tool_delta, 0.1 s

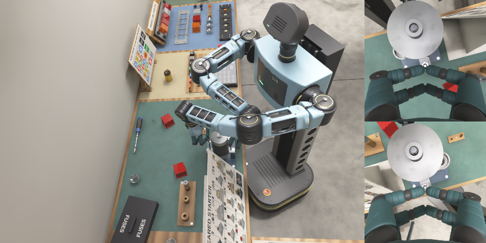R 60 1169 724, -28 95 10, 34 0 94, 1, tips 19 -8 109, 19 9 109, -19 6 107, -19 -5 108. L -76 1170 744, 30 95 -9, -34 1 -94, 1, tips 19 8 109, 19 -9 109, -19 -6 107, -19 6 108. Base. Camera 2124, -13 80 59, 99 16 0

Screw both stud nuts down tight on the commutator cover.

R500493501487500542499t500506496i500492494m500495496r500506496 L501493501486501543499t500497498i500508495m500505497r500495497 B500500500
